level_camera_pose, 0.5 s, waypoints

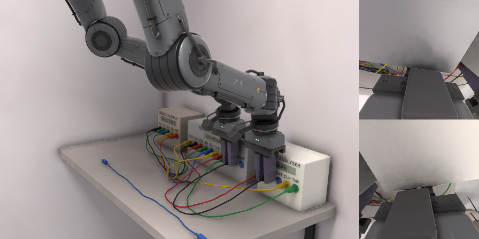R 225 410 1013, 8 99 5, 55 0 -83, 18. L 148 410 1131, 8 99 6, 56 0 -83, 14. Base. Camera 476, 0 25 97, 100 -1 0
R556603503508599505555500417018 L537602533508599506556500417014 B500500500

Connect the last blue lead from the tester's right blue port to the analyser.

R551598499509599505548500412022 L528596532508599506563500422022
